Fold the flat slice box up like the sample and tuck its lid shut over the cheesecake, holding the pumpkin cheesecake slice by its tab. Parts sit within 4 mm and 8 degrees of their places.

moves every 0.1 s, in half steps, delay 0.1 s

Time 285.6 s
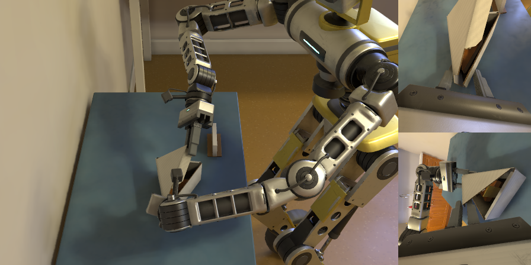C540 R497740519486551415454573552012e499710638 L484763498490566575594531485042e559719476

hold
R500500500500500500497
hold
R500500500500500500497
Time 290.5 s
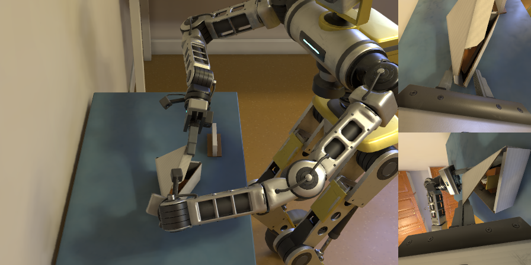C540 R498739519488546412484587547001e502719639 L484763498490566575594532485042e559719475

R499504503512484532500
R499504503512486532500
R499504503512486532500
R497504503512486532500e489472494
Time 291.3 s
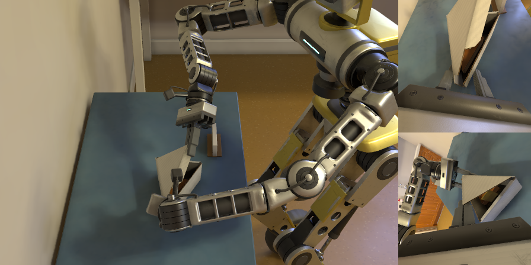C540 R497741520484554417439560552001e498709637 L484763498490566575594532485041e559719475

R501498497493510479500
R503498497491512474500
R502498499492510477500
R500498500495508485500
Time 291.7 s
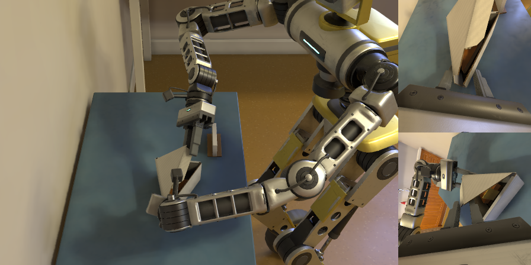C540 R498740519485552416450569552022e499712638 L484763498490566575594531485042e559719475

hold
hold
hold
R513490525508508503500
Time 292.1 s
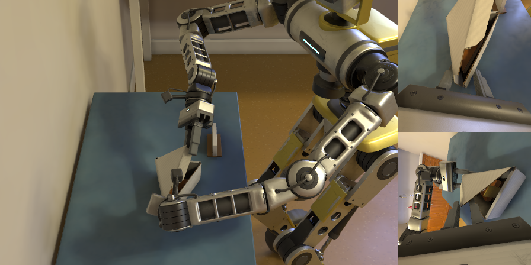C540 R497740519486552415455573552022e499713638 L484763498490566575594532485041e559719475

R525482548516516506497
R527484541521522508500e495490493
R521496519526526508500e486490458
R515502504526528508500
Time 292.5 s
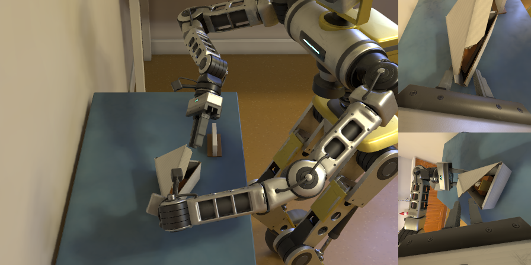C540 R501738526476559423458565563019e499712639 L484763498490566575594532485041e559719475

R513506501526528510500
R510506498526528510500
R511510495526528510497
R508510494526528510500
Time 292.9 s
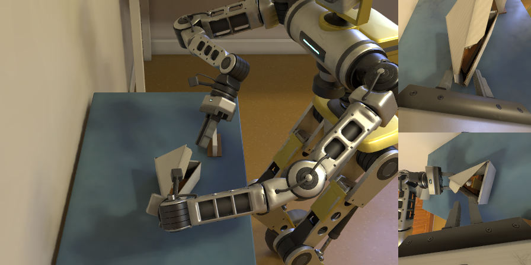C540 R504738527458569442469549581019e497711623 L484763498490566575594532485041e559719475

R508512494527528508500e504474411
R506512493527528508500e504448411
R502512490526526510500e510440413
R496512486526526510500e517442416
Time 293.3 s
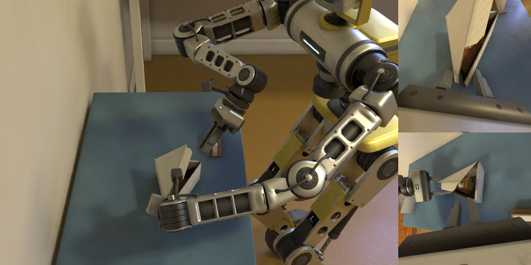C540 R506741525443575466484530594016e498705604 L484763498490566575594532485041e559719475

R491512484526528508496e525448419
R480514480526528508500e531448423
R471516478526526508500e538456427
R465518480520522506500e531468447
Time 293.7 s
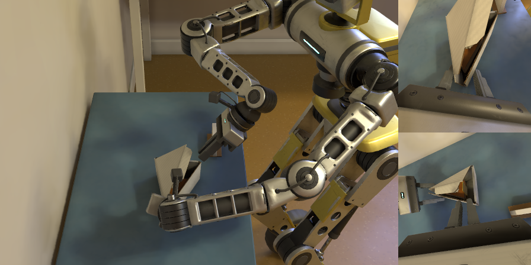C540 R504744522434575493502511599012e503694587 L484763498490566575594532485041e559719475

R468520488513516505500e525488463
R480514494508508503500e512502484
hold
hold
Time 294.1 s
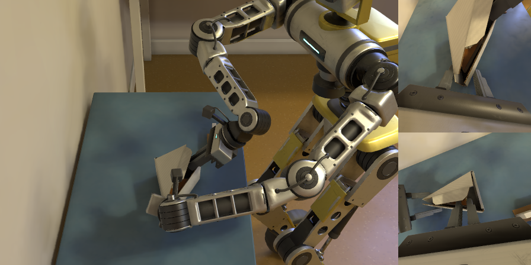C540 R497747519431572510515500599012e508690578 L484763498490566575594532485041e559719476

hold
R483516501500498504500
R469534503501496506500
R467538504
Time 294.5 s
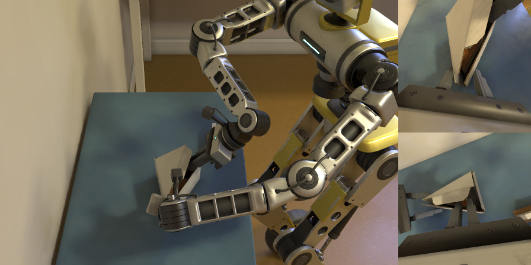C540 R496748519430571510514500599012e508691578 L484763498490566575594532485041e559719475

R473528503
R479518503
R486514502
hold
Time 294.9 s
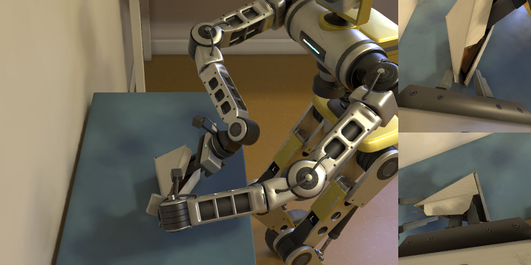C540 R490755520429570509513500599012e507694579 L484763498490566575594532485041e559719475

hold
hold
R500500500500500500488
hold
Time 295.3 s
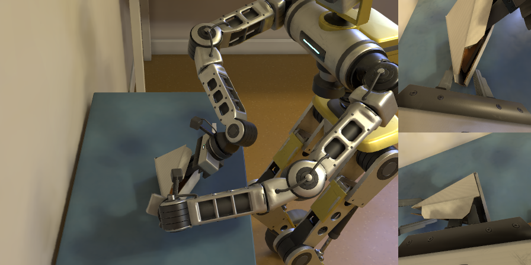C540 R489756520429570509513500599012e507694580 L484763498490566575594532485041e559719475

hold
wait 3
R500496500
R501492502
R501492506
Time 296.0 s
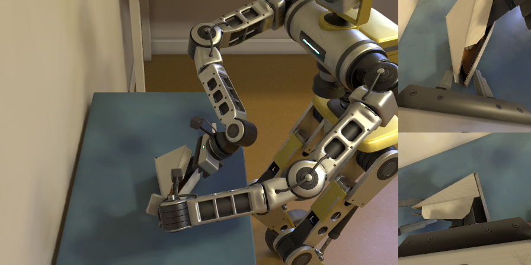C540 R489755520429570509513500599001e507694580 L484763498490566575594532485041e559719475

R501498508
R501502506
hold
R501502502
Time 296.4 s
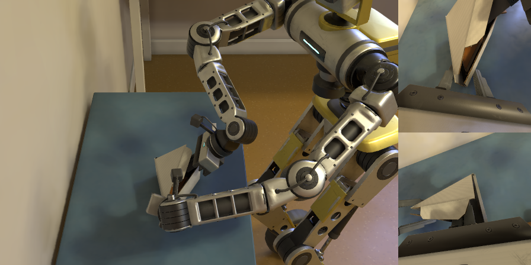C540 R490755521429570509513500599001e506693581 L484763498490566575594532485041e559719475

R500504500
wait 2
R500500500
hold
L500500500500500500505
L500498500
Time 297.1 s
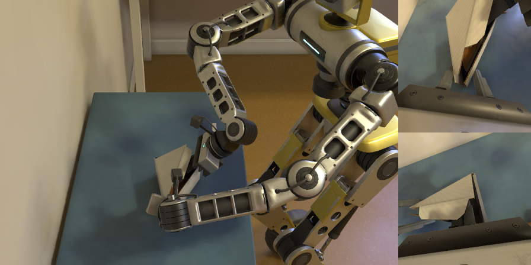C540 R489756521429570509513500599001e507694581 L484763498490566575594532485041e559719475

L498494501
L498488501
L500482500
L500482500
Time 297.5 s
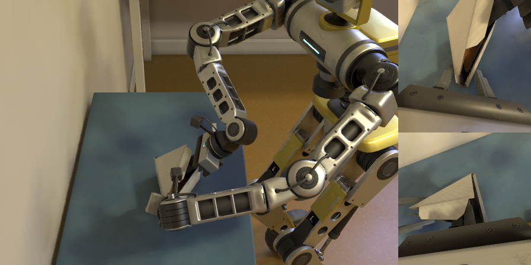C540 R489756521429570509513500599001e507694581 L484762498490566575594532485046e559719475

L500486500
L500492500
hold
hold
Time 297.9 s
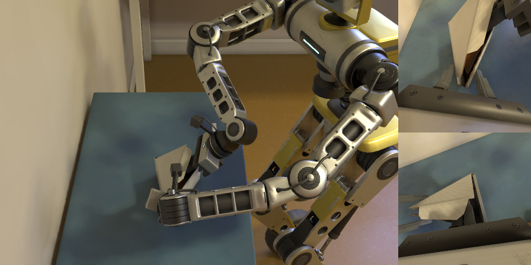C540 R489756521429570509513500599001e507694581 L484759498490566575594532485046e560718474

L500500500500500500496
hold
L500500500500500500497
hold
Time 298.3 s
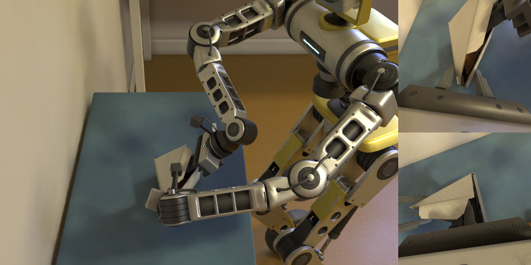C540 R489756521429570509513500599001e507694581 L484759498490566575594532485043e560718474

L500500500500500500496
hold
L500500500500500500497
hold
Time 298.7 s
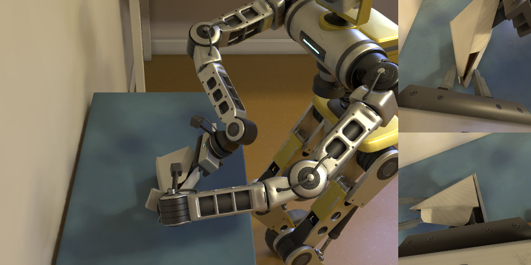C540 R489756521429570509513500599001e507694581 L484759498490566575594532485036e560718474

hold
hold
L500500500500500500506
hold
hold
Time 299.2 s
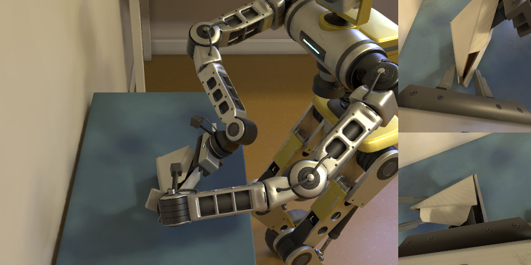C540 R489756521429570509513500599001e507694581 L484759498490566575594532485040e560718474

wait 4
R500502500500500500511
hold
hold
hold
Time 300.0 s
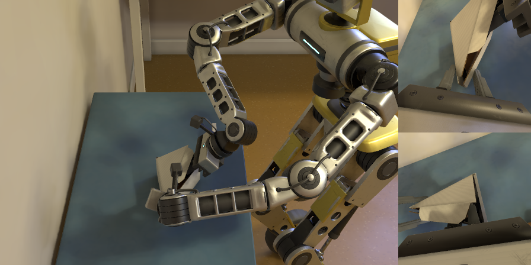C540 R489756521429570509513500599012e507694581 L484759498490566575594532485040e560718474

R502498499
R508490499
R520480500498500501500
R544464500493498499500
R560452502486496493500
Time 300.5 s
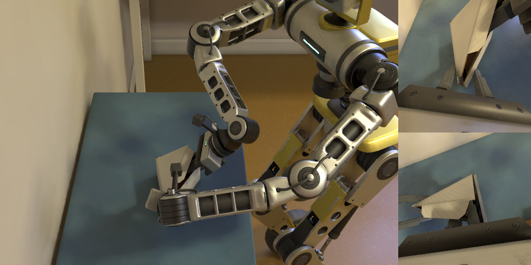C540 R491754521429570509513500599012e507693580 L484759498490566575594532485040e560718474

R553460507477494488500
R538478512469494485503
R525486511467494484500
R517488510467494484500
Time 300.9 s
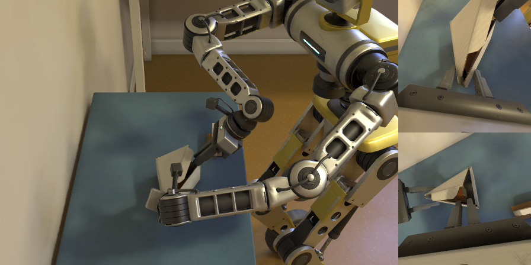C540 R502746522434575495509515598015e503690586 L484759498490566575594532485040e560718474

R511488510469492483500
R509488509467492484503
R506488508467492484500
R505488507467492484500
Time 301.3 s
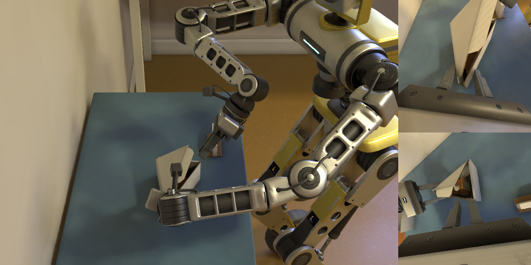C540 R505743524444578472507538592018e497692600 L484759498490566575594532485040e560718474

R503488507469492483500e485512574
R503488507469492483500e489512575
R503488507467494484500
R503488507466494482503
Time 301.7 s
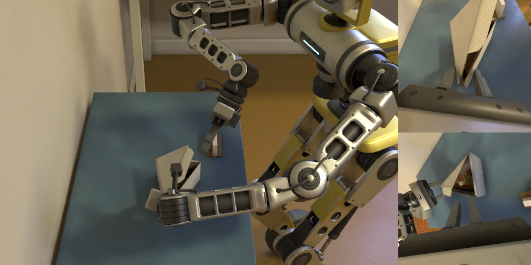C540 R506740526457574448508560579018e494696619 L484759498490566575594532485040e560718474

R501488506466492482500
R499488507467492484500
R499488507467492484500e514526572
R496488506467492484500e517522569
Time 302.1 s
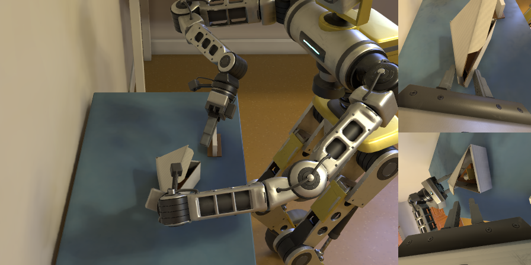C540 R506738527467565431512575565021e495701631 L484759498490566575594532485040e560718474

R493488503467492484500e524536564
R492490501467492484500e529548557
R488492499467492484500e532550552
R486494493468492486500e531548535
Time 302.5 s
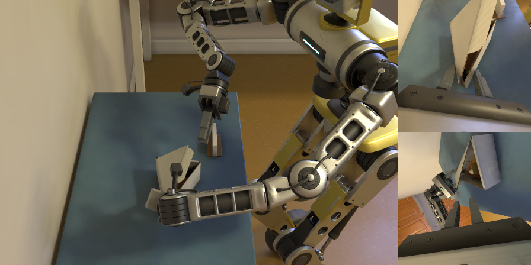C540 R505735528479549416519587546021e500708645 L484759498490566575594532485040e560718474

R481504476475496489500e521550504
R477514458486498493500e512550473
R482518453e506544460
R485516461
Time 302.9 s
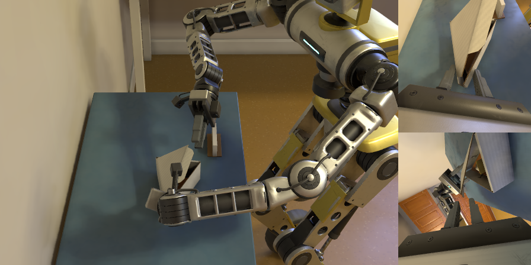C540 R501737522486535407525592530021e505721644 L484759498490566575594532485040e560718474

R492510477
hold
hold
hold
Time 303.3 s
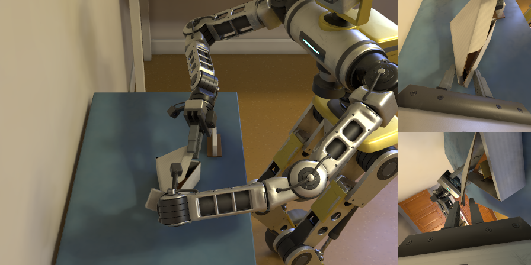C540 R499738518485535407525592530021e505722641 L484759498490566575594532485040e560718474

R498500501502504504500
R496500502505506507479
R498498501505504507500
R500498500502502504500
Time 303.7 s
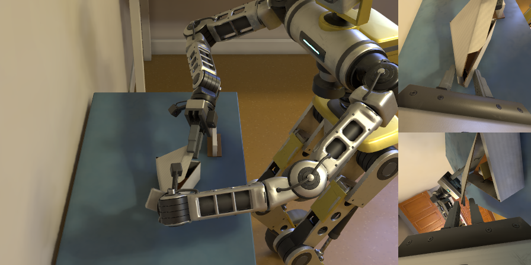C540 R499738518482536409523592532007e505723641 L484759498490566575594532485040e560718474

R500500500
R500502500501500502500
R501502502506494513500
R499504503509490525500
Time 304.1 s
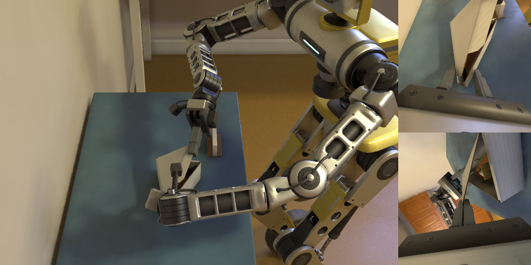C540 R499738518481537409521592533001e505723640 L484759498490566575594532485040e560718474

R499504503511486530500
R499506503512486532500
R499504503512486532500
R499504503512486532500e487472495
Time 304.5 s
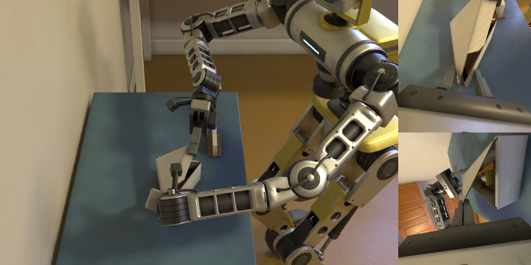C540 R499739519482540410497591541001e503719640 L484759498490566575594532485040e560718474

R499504503512486532500
R499504503512486532500
R499504503512486532500
R498504501512488532500e490474491
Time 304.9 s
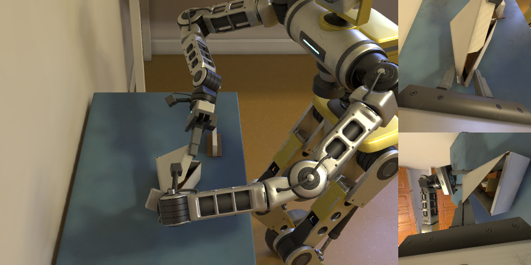C540 R499740520482544412472583548001e500713639 L484759498490566575594532485040e560718474

R498504501513488534500
R496504502513486534500
R497504503512486532500
R497502503512486532500
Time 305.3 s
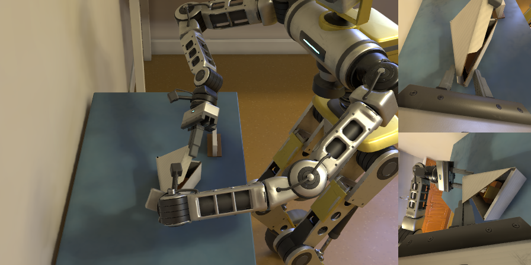C540 R498741520479548415448569551001e498708638 L484759498490566575594532485040e560718474

R496502502512486532500
R496502502512486532500
R496502502510486533500e492474492
R495502502510486533500
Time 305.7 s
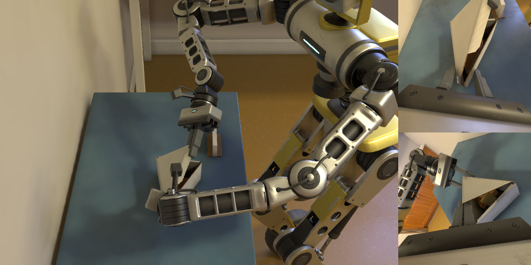C540 R498742521477550417429549550001e496703636 L484759498490566575594532485040e560718474

R496500502512486532500 L500500500500500500497
R496500502512486532500 L500500500500500500490
R495500502510486533500
R490500502509488531500 L501502502499502498507
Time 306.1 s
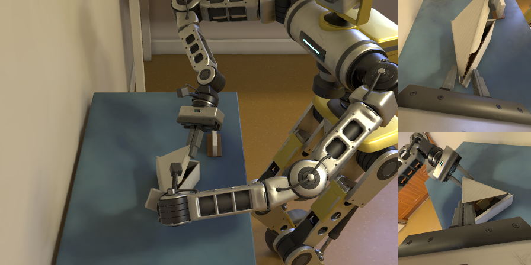C540 R497743521474552419415527545001e495698634 L484758498490566575594532485032e560718474

R494498501506494519500
R497500499500500504500
R502500499494506487500
R504498498489512474517
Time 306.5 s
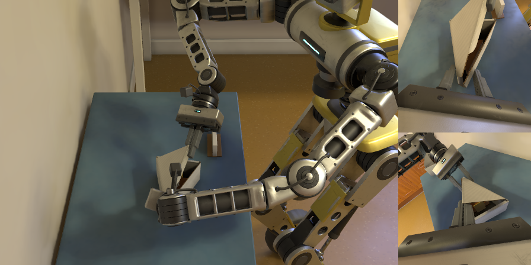C540 R496743521472552419411517542001e495696633 L484759498491566574594531484040e559717475

R505498498486514469500
R506498499487514466500e505518511
R506496504488514468500
R510490513489514470507
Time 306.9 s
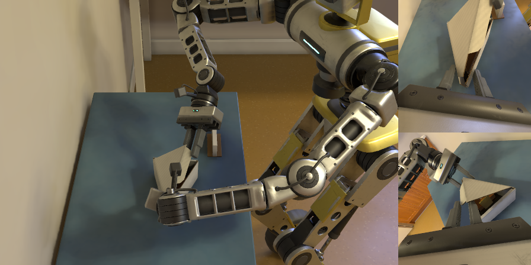C540 R497742521475551417422540548018e496700635 L484759498491566574594531484040e559717475

R519482538497506484500
R522474554509496500509e503456542
R518476547519488509500
R509484526525486513506
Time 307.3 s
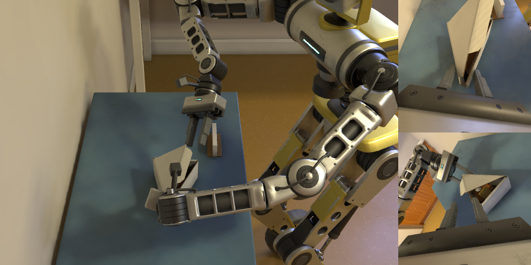C540 R501738529478554418427546550034e497698642 L484759498491566574594531484040e559717475

R500490511528484514500
R496494500528482514505
R491496495526484515500e495432465
R490496491526484515505
